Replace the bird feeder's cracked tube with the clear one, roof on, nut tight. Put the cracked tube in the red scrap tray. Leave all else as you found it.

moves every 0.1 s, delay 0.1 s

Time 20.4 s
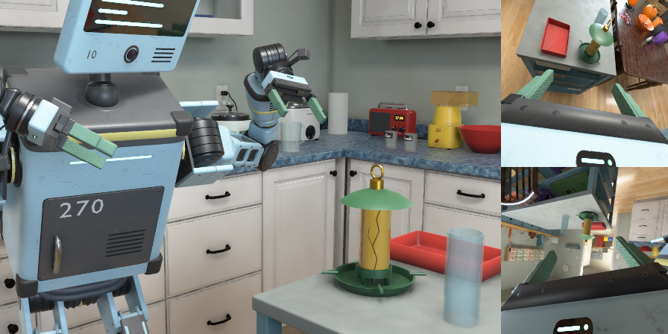C509 R438536498585550517465531588110e355573469 L528531609536563431421482442110e502561687

hold
R500497500e497495500 L500497500e498497502
R500490501e492485500 L500491501e494490504
R499482501499500499500e488475501 L499483502499500500500e493482506
R499475501e489470501 L499476501e495476506
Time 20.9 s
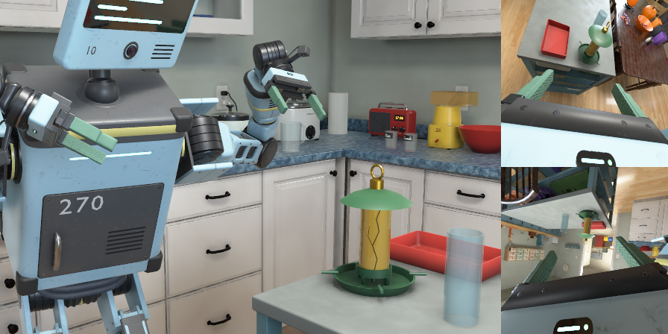C509 R438531499585550516465531588110e352567469 L528527610536562431421482442110e500556688

R499473501e491469502 L499474501499500499500e498473505
R499475500e491471504 L500476501e499475505
R500479500499500500500e491474506 L500480500e498477506
R500480501e491475507 L499480500e497476506
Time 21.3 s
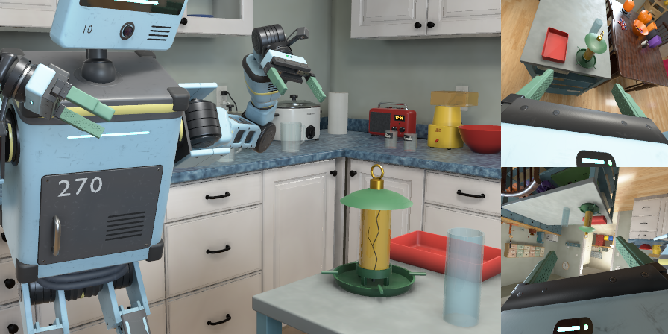C509 R438520499585550516465532588110e348554471 L528516610537561430420482442110e499545691

R499480500e490475508 L499480500e496475507
R499481500e489476509 L500481500e496475508
R500483499501500500500e489477510 L501482499e496473509
R501488498e488480512 L501486498501500501500e495473511
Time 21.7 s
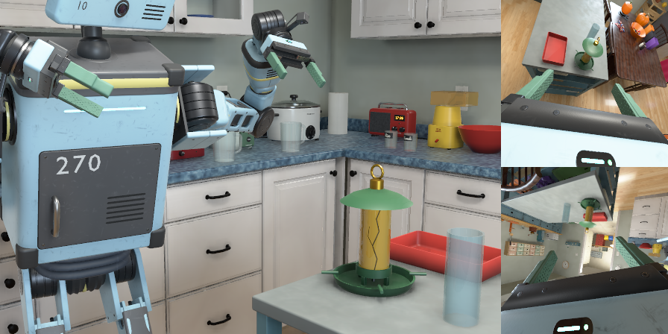C509 R438511499585549516465532588110e343543474 L528507610537561430420482442110e498533694

R502498497502500501500e488488511 L502494497e494478510
R501503497 L502500497501500500500e495489506
L501502499
hold
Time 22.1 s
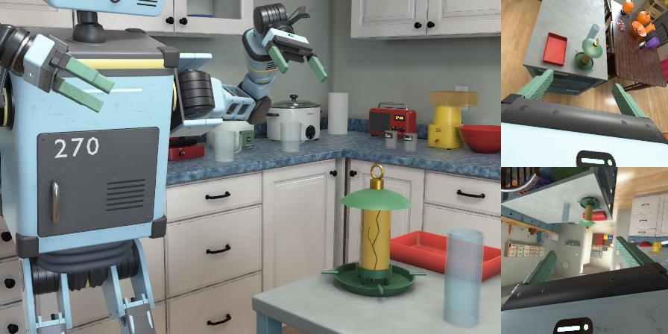C509 R438512498585550517464530588110e340541477 L528506609536563431420483442110e496527697

hold
R500498501
B500501500
B500505500
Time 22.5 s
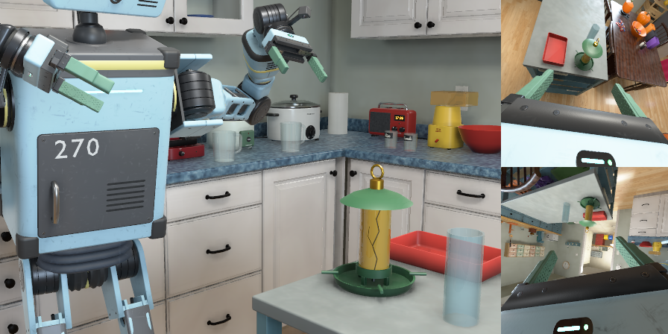C509 R438511498585550517464530588110e340541477 L528506609536563431420483442110e496528697

B500510499
B501514499
B501519499
B501523498
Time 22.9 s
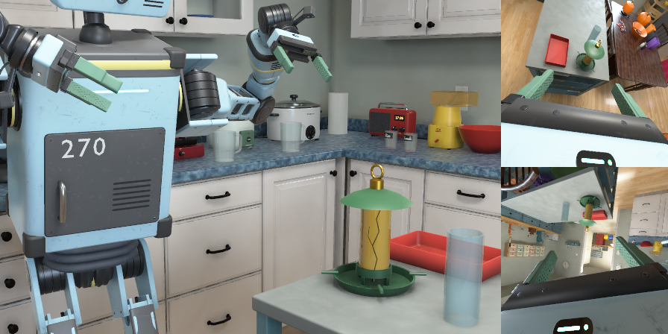C509 R443511501585550517465531588110e345541480 L533506612536563431420483442110e501528700

B501526498
B501529498
B502532497
B502535497
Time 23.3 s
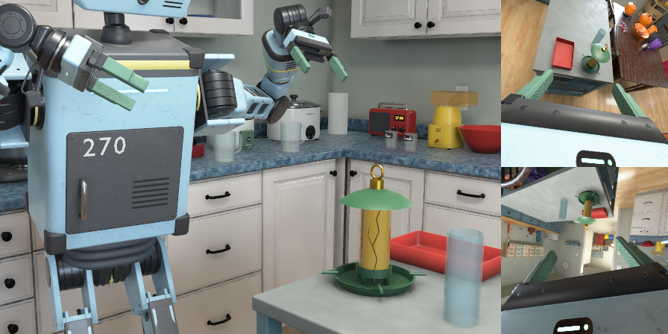C509 R454511507585550516465531589110e355541487 L545506617536563431420483443110e513528705

B502536497
B501537497
B501537497
B502536498
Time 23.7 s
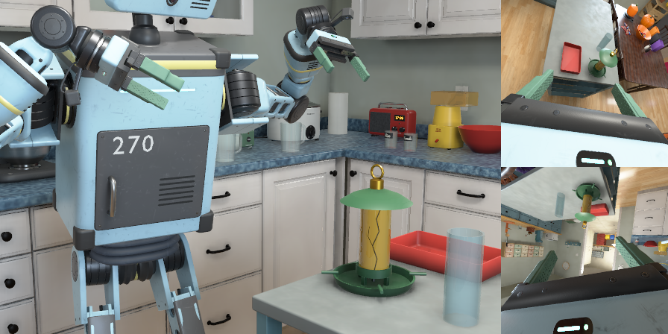C509 R467511514585550515466531589110e369541495 L559506623535563430419483444110e528528712

B502535498
B502534497
B501532497
B501529498
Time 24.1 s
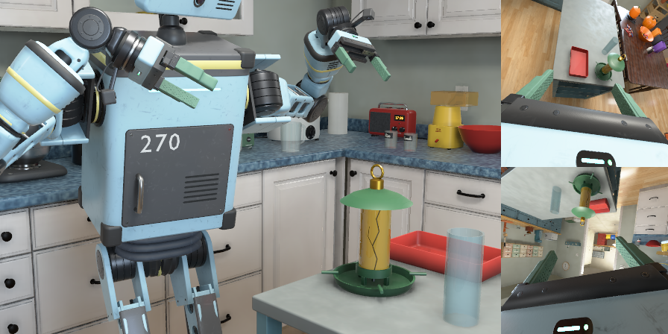C509 R480511521585550515467531589110e381541502 L573506629535563430419482444110e542528718

B501526498
B501522498
B501518499
B501513499
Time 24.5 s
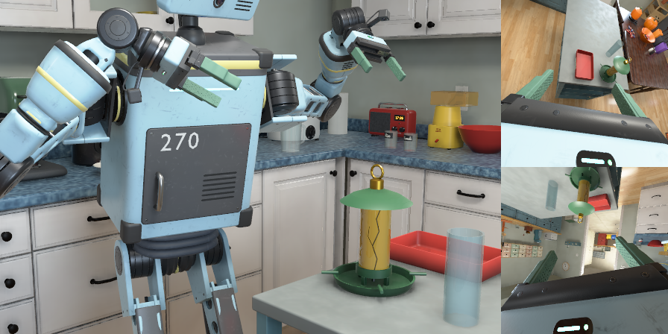C509 R489511525585550514467531589110e390541507 L582506633534563430419482445110e552528722

B500509499
hold
hold
hold
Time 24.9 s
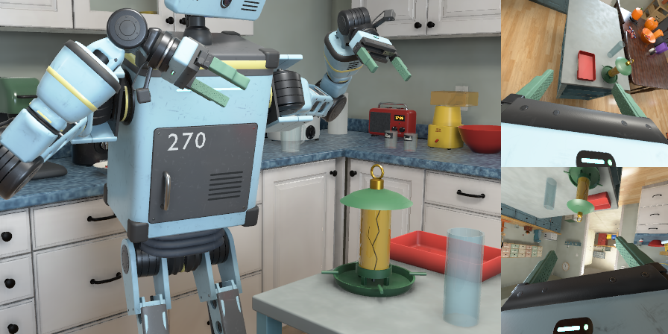C509 R490511526585550514467531589110e391541508 L584506634534563430419482445110e554528723

hold
hold
hold
hold
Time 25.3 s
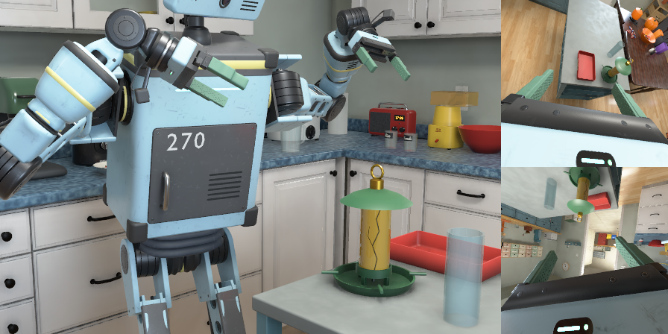C509 R490511526585550514467531589110e391541508 L584506634534563430419482445110e554528723

hold
R508509498499500497460 L498505487500503504460
R518520495497500493460 L496511473501506508460
R528531492496499489460 L494517459502509512460
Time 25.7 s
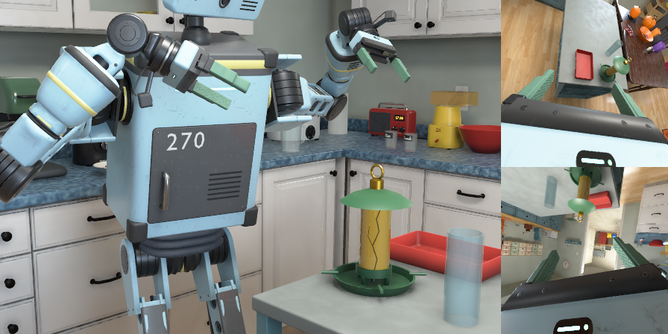C509 R494515525588546513469534589087e392545510 L583508629527565429417478448093e558526721

R533537491495499487460 L492520450502511515460
R536542490493500485460 L490521445503511516460
R537543491490500483466 L488521443504509516466
R536545491486501481500 L487521443506507514500
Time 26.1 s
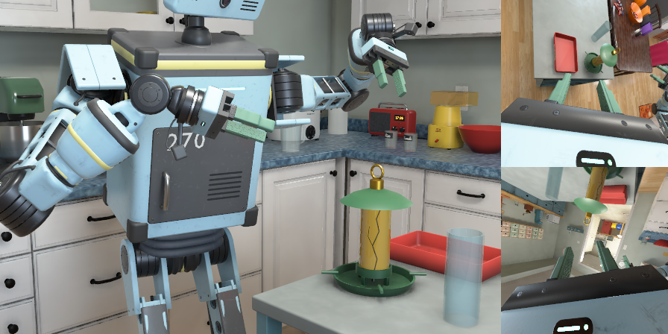C509 R510532521596527511477549584030e395564519 L579517605500571430417460460035e575517709

R534545492484501481500 L487520445507504511500
R528540494483502483500 L487518451508501508500
R523534495483502485500 L488514459508500505500
R520530496485502486500e502504504 L489512465508499504500
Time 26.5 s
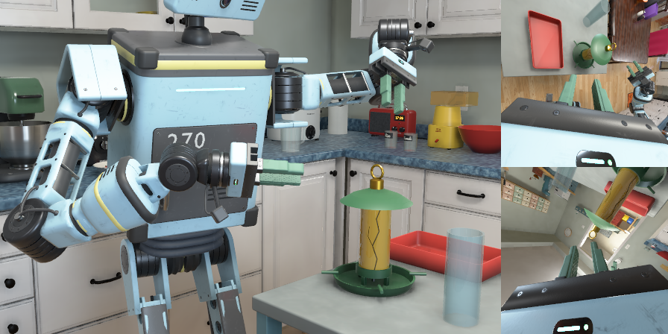C509 R523550519600503506494572569025e397577530 L574525584488578439422455458030e592513686

R516525496488502489500e502498498 L490510470508499502500
R511519495490502492500e506505504 L492508475507499501500
R510516497491501493500e514518518 L493507477507499500500
R511517498491501494500e521528531 L493508479507499500500
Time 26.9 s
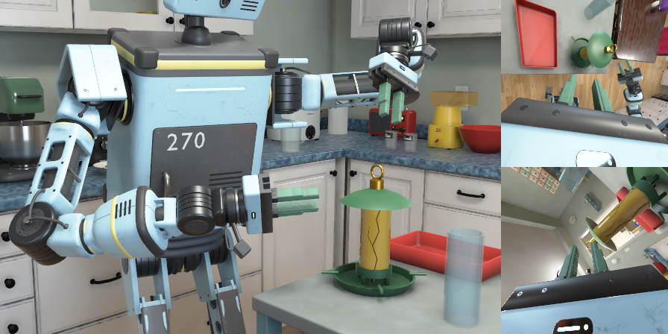C509 R529559517599489505506582557025e400581533 L570529572486585448424458451030e599514667

R511515498491501494500e526529538 L491508475508498500500
R510515499492501494500e526524536 L487512463513497499500e504493436
R508512499493501494500e522516528 L482515452518496497500
R504508498496501496500 L479515447520496496500
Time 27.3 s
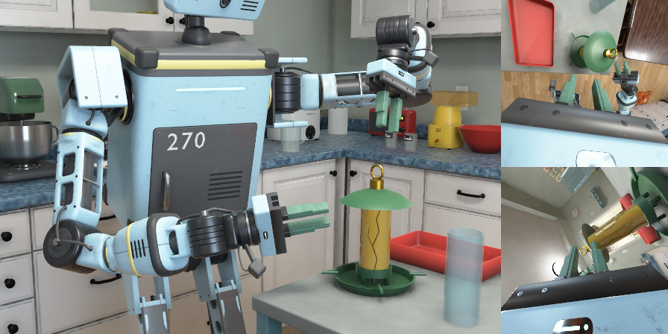C509 R533565517598480506515587547025e411591548 L566534557489593465425469441030e600511640

L478512449520497495500
R500500500 L480510454519498494500
L483508461517498494500
L488506472512499495500
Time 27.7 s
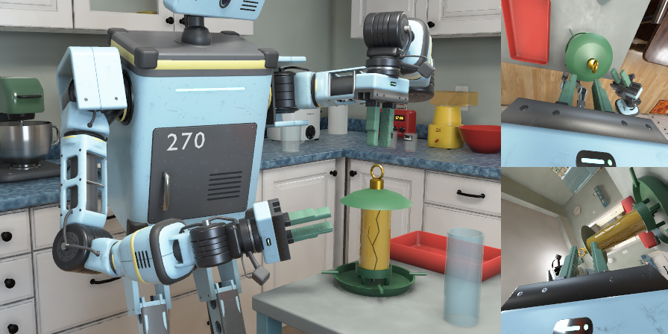C509 R533566517598478505517587546025e412592550 L558538536497600493427494432030e588507606

L493504483507499497500e482488476
L498501492e492488492
L500499498500500500500e497491498
hold
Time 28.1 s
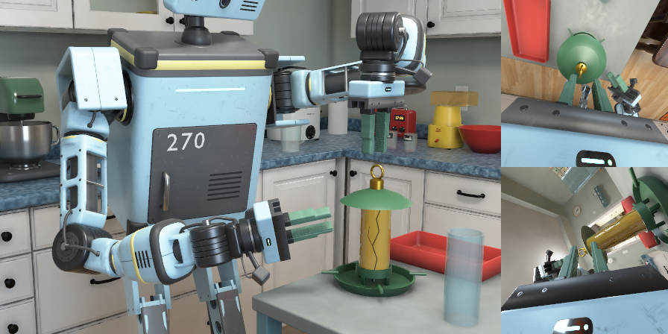C509 R533565517598478505517587546025e412592549 L556539531500600500427500431030e583502599

R500501500 L500501499500500500500
hold
L500500500
R503498500 L501502501
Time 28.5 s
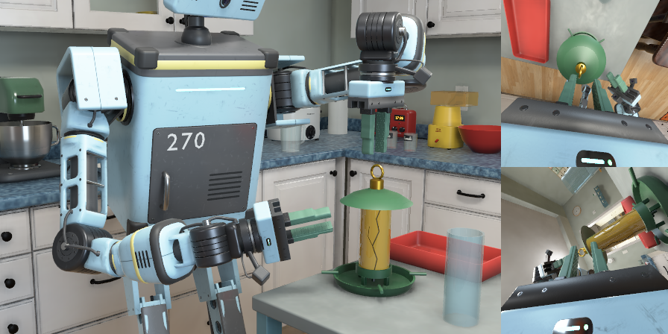C509 R533566517598479505517587546025e412592549 L556539531500600500427500432030e583502599

R513494501 L504509502
R522490501 L507517503500501500500
R527490501 L506520502
R528492500 L502518501
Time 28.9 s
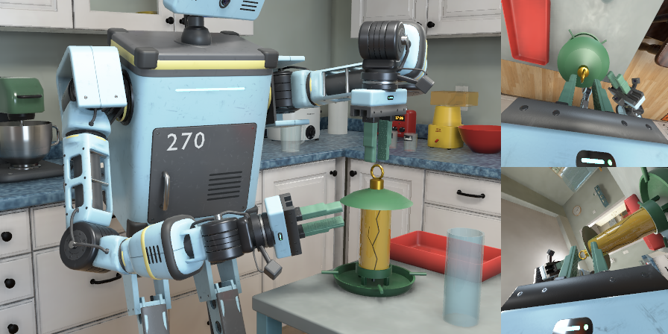C509 R542562517598478505517587546025e419589547 L558545532500600500427500432030e585505601

R527493501 L499516500
R526494501 L500514500
R523495501 L500508500
R517496501
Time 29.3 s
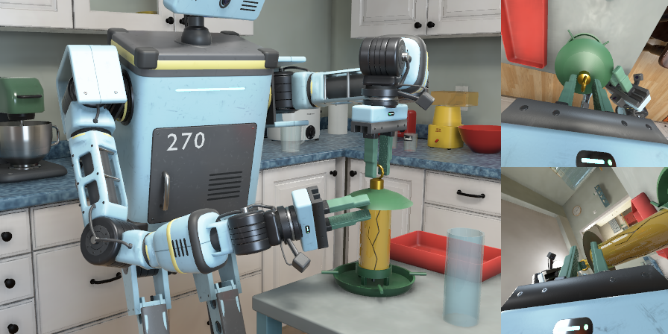C509 R553560518597478505517587546025e430586546 L558551532500600500426500432030e586509601

R508498500
hold
hold
R500501500500500500476 L500500500500500500470
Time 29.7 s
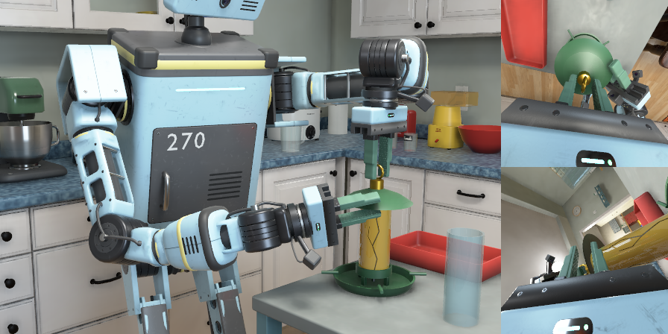C509 R555559518598479505517587546025e432586546 L558551532500600500426500432030e586509601

hold
R500500500
hold
hold
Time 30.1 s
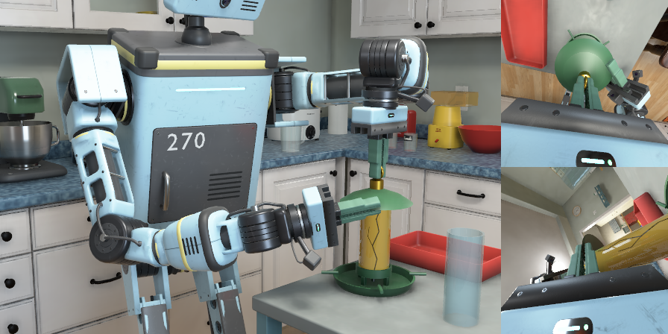C509 R555559518597478505517587546005e432586546 L558551532500600500426500432005e586509601

hold
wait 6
L500500499500477500500
L500500499500455500500e500496501
R500499500 L500500500500446500500
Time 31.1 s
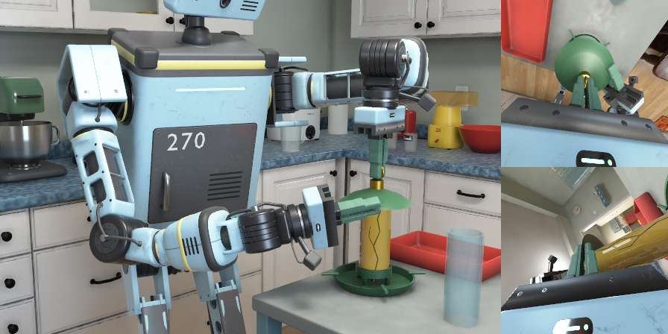C509 R555559518597478505517587546005e432586546 L558551532500600500452500412004e586508601

L500500501501446500500
L500500501501447500500e500497500
L500500500501447500500
L500500500501446500500
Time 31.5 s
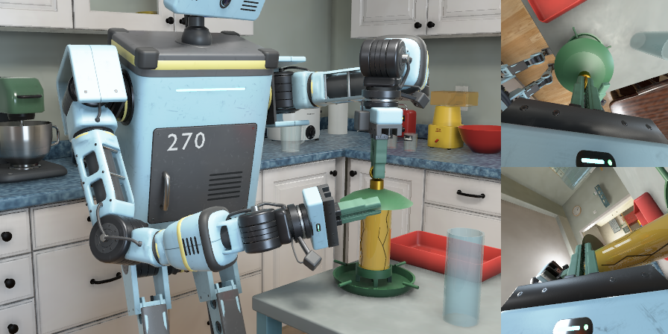C509 R555559518597478505517587546005e432586546 L558551532500600500530500405004e586507602

L500500500501446500500e499496500
L500500501501446499500
R499499501500500500500 L500500501501446500500
L500500501501446500500e499496499
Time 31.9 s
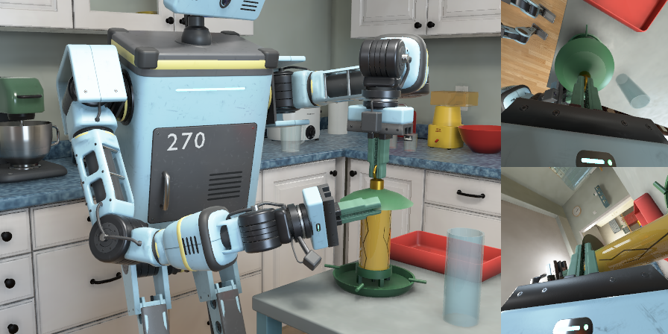C509 R555559517598479505517587546005e432586546 L558551532500600499590500456004e586506602

L500500500502446500500
L500500500502447500500
R500499501 L500500500501447500500
L501500501501447500500e499495500
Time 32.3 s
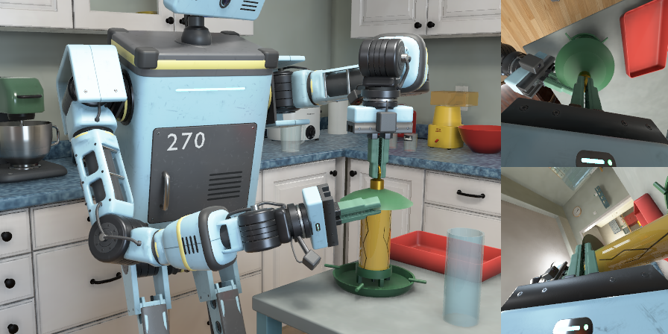C509 R555559517598479505517587546005e431585545 L558551532500600499594500535004e586505602

L501500501501446500500
L500500500501446500500
L500500500501447500500e499495499
L500500500501447501500
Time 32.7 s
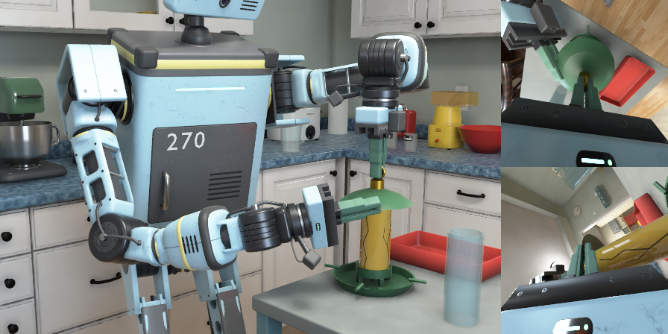C509 R555559518598479505517587546005e432585545 L558551532501600499540500592004e585502602

L501500500501447501500
L501500500501447501500e499495501
L500500500500447501500
L500501500500446500500
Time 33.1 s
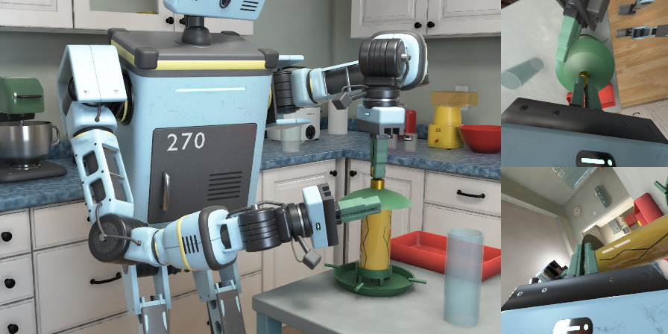C509 R555559518598479505517587546005e432585545 L558551532500600500461500592004e585500602

L500501500500450500500
L500500500500469500500e500496501
hold
hold
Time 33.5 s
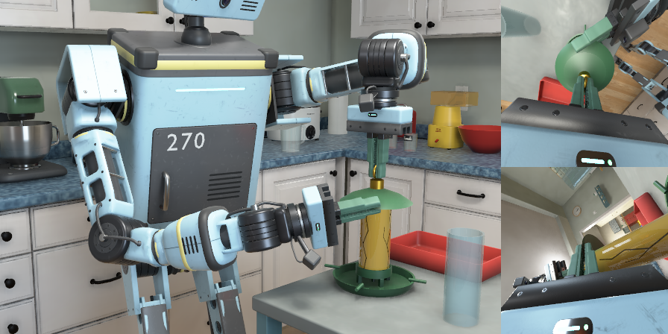C509 R555559518598479505517587546005e431586545 L558551532501600500423500564004e585499602

L501500500500500501500
hold
hold
L500500500500500500537
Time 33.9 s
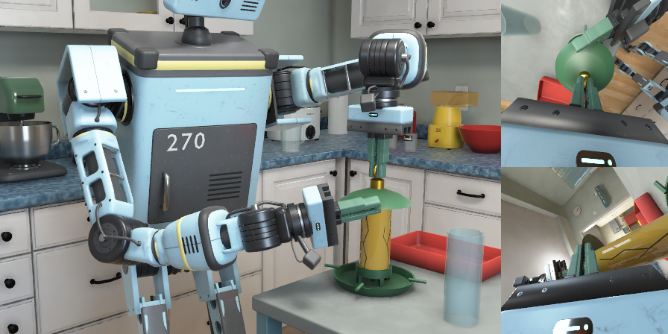C509 R555559518598479505517587546005e431586545 L558551532500600500423500564004e585499602

hold
L500500500
hold
hold
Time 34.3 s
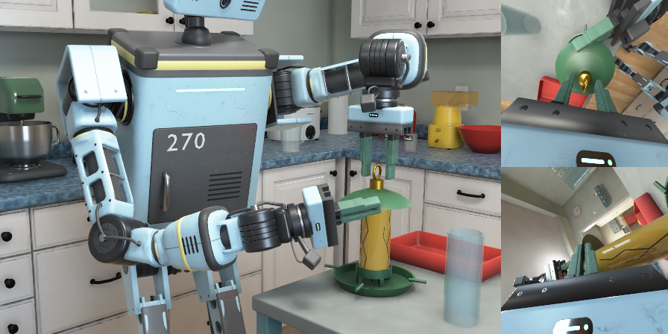C509 R555559518598479505517587546005e431586545 L558551532500600500423500564041e585499602

hold
L500500501500504500500
L500500501500523500500
L500500500499544501500
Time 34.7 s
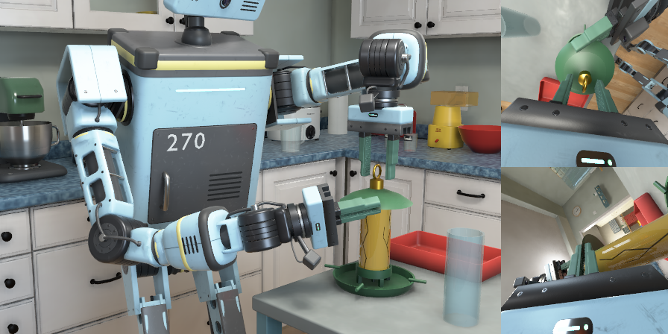C509 R555559518598479505517587546005e431586545 L558551532500600500433500574041e585500602

L500500500499554501500e501503501
L500500500500555500500
L500499500500555500500
L500501501500555500500
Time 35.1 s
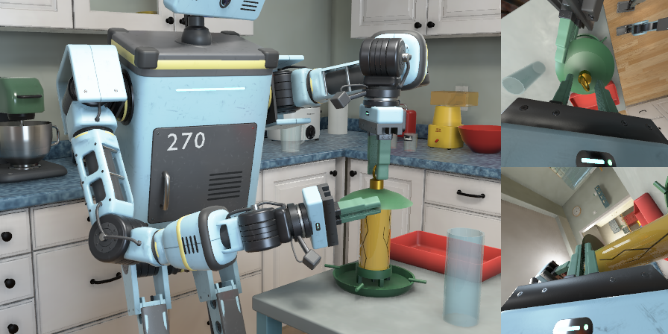C509 R555559518598479505517587546005e432585546 L558551532500600500509500600041e585502602

L500500500499555500500e501502500
L500500500499555500500
L500500500500555500500
L500500501500556500500e500503499
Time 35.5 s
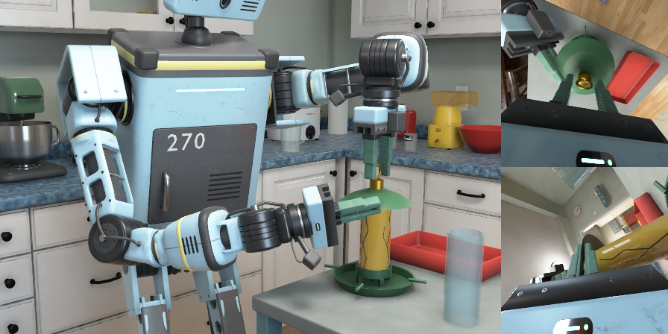C509 R555559518598479505517587546005e431586545 L558551532500600500580500560041e586504602

L500500500500556500500
L500500500500555500500
L500500500500555500500e500502500
L500500500499555500500
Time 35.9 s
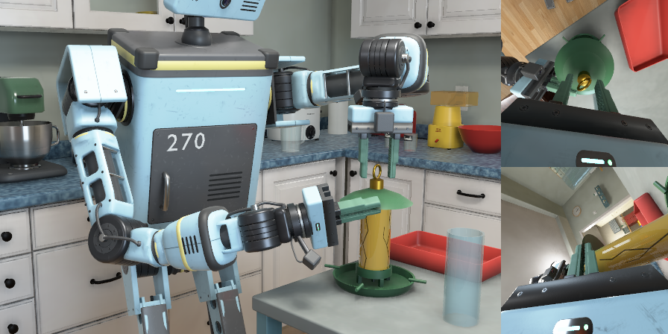C509 R555559518598479505517587546005e431586545 L558551532500600500598500481041e586505602

L500500501499555501500
L500500501500555500500e500502500
L500499500500555500500
L499500500500555500500
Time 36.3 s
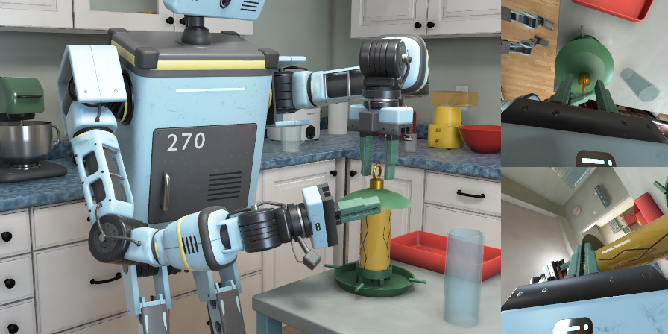C509 R555559518598479505516587546005e431585545 L558551532500600500551500414041e586506602

L500501500499555500500e500502500
L500500500499556500500
L500499500499555500500
L500501500500555500500e500502499
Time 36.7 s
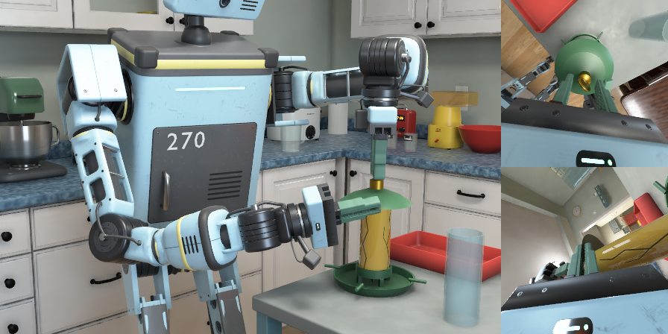C509 R555559518598479505517587546005e432585546 L558551532500600500471500404041e586508601

L500500501500555500500
L500500501500555500500
L500500500499555501500e500501500
L500500500499555501500
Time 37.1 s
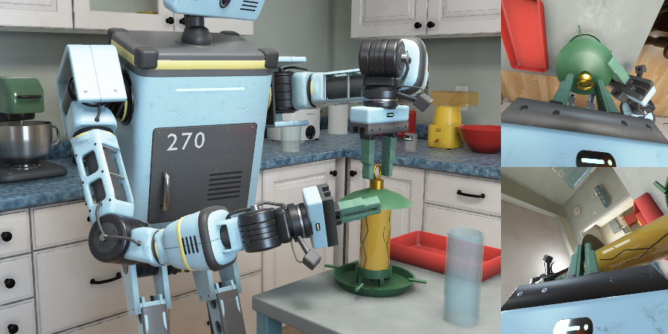C509 R555559518598479505517587546005e432585546 L558551532500600500409500458041e586509601

L500499500499555500500
L500500500500552500500
L500499500500533500500
hold
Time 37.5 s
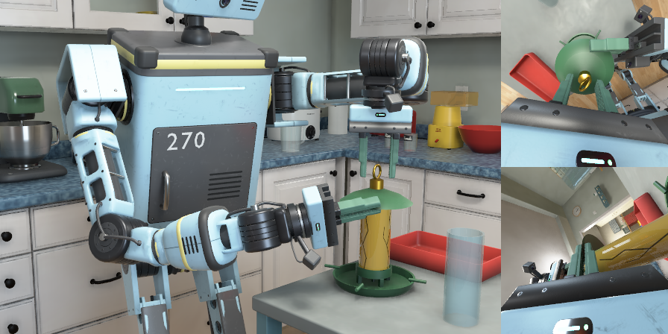C509 R555559518598479505517587546005e432585546 L558551532500600500403500526041e586510601

hold
L500500500500500500460
hold
hold
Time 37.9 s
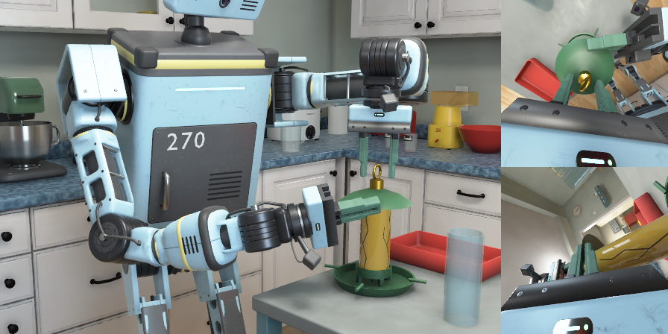C509 R555559518598479505517587546005e432585546 L558551532500600500404500527026e586510601

hold
hold
hold
L500500500500496500500e501497501
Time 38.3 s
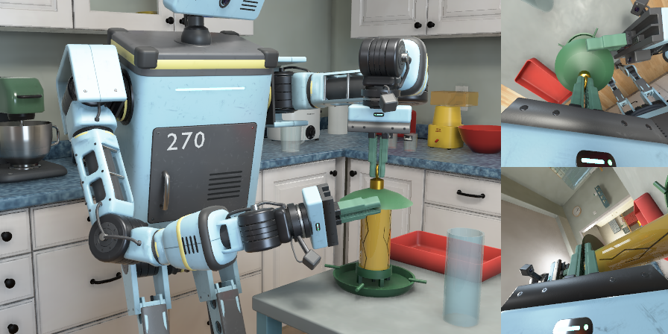C509 R555559518598479505517587546005e432585546 L558551532500600500404500527004e585510601

L500500500500476500500e501496501
L501500500500456500500
L501500500500447500500
L500501500501445500500e500497501
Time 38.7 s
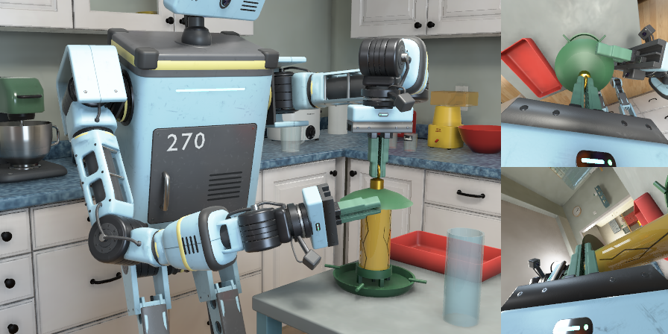C509 R555559518598479505517587546005e431586545 L558551532500600500404500473004e586509601

L500501500501444500500
L501501500501444500500
L501501500501445500500
L501501500501445500500e500496501
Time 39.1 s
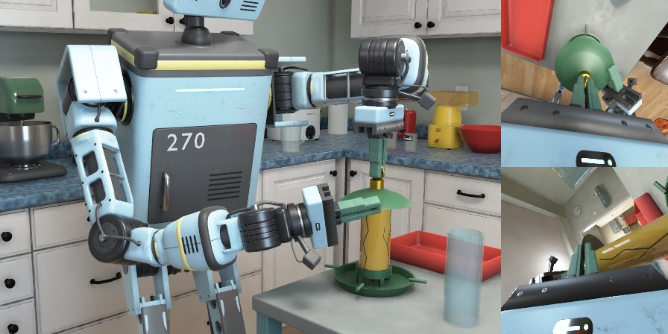C509 R555559518598479505517587546005e431586545 L558551532500600500456500410004e586508601

L501501500501445500500
L501501500501444500500
L501501500501444500500e500497501
L501501500501445500500
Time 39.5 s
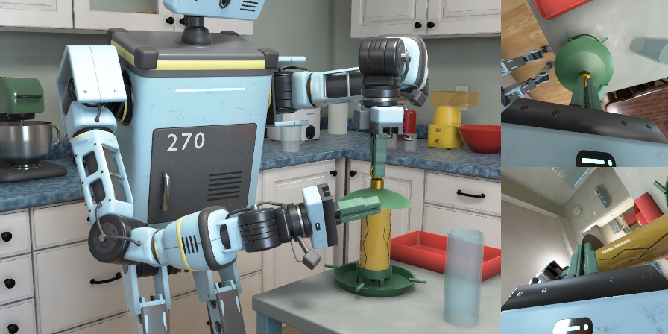C509 R555559518598479505517587546005e431586545 L558551532500600500537500407004e586506601

L501501501501445500500
L501501501501444500500e500497501
L501501500501444500500
L501501500501445500500
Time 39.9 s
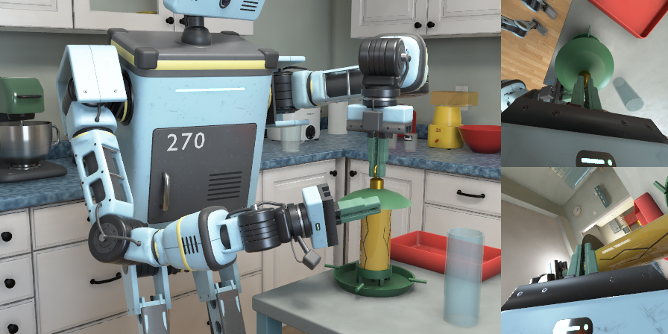C509 R555559518598479505517587546005e432586545 L558551532500600500594500466004e586505602

L501501501501445500500e500496501
L501501501501445500500
L500501501501445500500
L500501500501444500500e499496500
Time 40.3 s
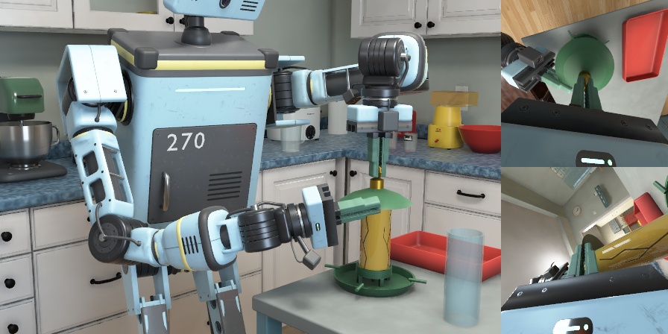C509 R555559518598479505517587546005e432586545 L558551532501600499588500547004e586504602

L500501500501444501500
L500501500501445501500
L500501500501445501500e499496501
L500501500501445501500
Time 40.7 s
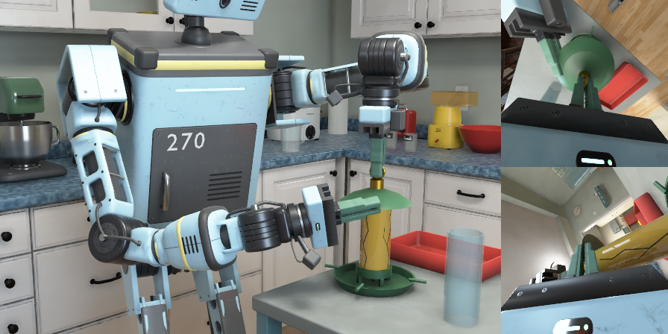C509 R555559518598479505517587546005e432585546 L558551532501600500524500597004e585502602

L500501500501445501500
L500501500500444501500e500496501
L500501500500445501500
L500501500500449501500
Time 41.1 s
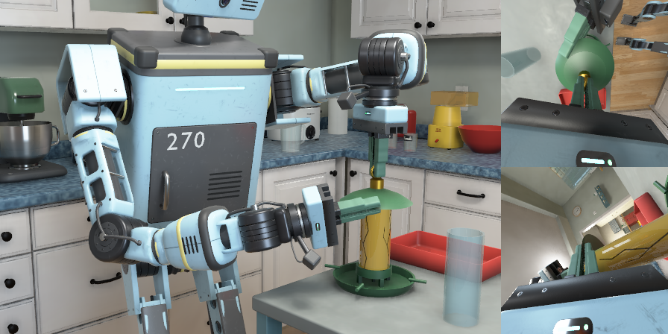C509 R555559518598479505517587546005e432585546 L558551532501600500444500583004e585500602

L500501500500468501500
L500501500500488501500
hold
hold
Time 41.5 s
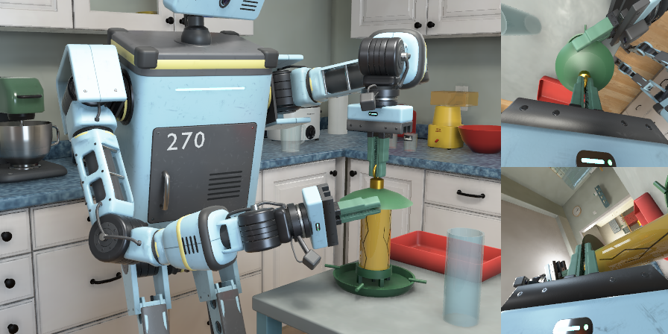C509 R555559518598479505517587546005e432585546 L558551532500600500422500563004e585500602

L500501500500501500537
hold
hold
hold
